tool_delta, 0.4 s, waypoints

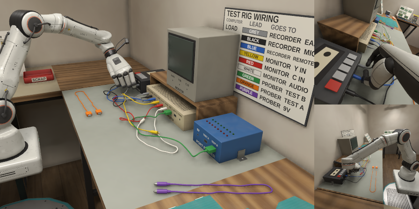R -132 489 1333, 29 95 15, 41 2 -91, 5, tips 24 48 154, 25 85 157, 9 63 98, -14 58 88, -31 56 80. Base. Camera 519, 0 40 92, 100 0 0

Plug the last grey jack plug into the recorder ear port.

R498500499500500500499t501501501i500499500m500501505r500500505l501500504 B500500500
